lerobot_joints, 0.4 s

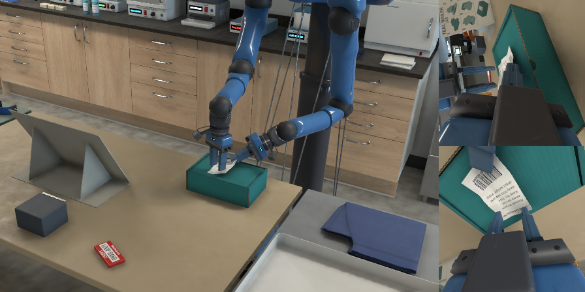R joints -33 46 46 0 -91 -143, 595 114 120, 2 1 -100, 7 100 1, 38. L joints -2 -16 109 41 -43 -138, 499 99 103, 74 -48 -48, -40 26 -88, 0. Torso joints 727. Base. Camera 1702 1289 1007, -61 -65 -45, -74 68 3
{"right_j1.pos": -32.8, "right_j2.pos": 46.4, "right_j3.pos": 45.8, "right_j4.pos": -0.4, "right_j5.pos": -91.0, "right_j6.pos": -143.4, "right_grip.pos": 40, "left_j1.pos": -2.2, "left_j2.pos": -16.0, "left_j3.pos": 108.7, "left_j4.pos": 41.1, "left_j5.pos": -43.1, "left_j6.pos": -138.4, "left_grip.pos": 0, "t1.pos": 727.2, "forward.pos": 0.0, "left.pos": 0.0, "turn_left.pos": 0.0}

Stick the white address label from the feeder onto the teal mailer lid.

{"right_j1.pos": -32.7, "right_j2.pos": 47.5, "right_j3.pos": 39.0, "right_j4.pos": -0.3, "right_j5.pos": -85.2, "right_j6.pos": -143.5, "right_grip.pos": 40, "left_j1.pos": -2.1, "left_j2.pos": -15.8, "left_j3.pos": 108.4, "left_j4.pos": 40.7, "left_j5.pos": -43.5, "left_j6.pos": -138.0, "left_grip.pos": 0, "t1.pos": 726.9, "forward.pos": -0.1, "left.pos": -0.1, "turn_left.pos": 0.0}
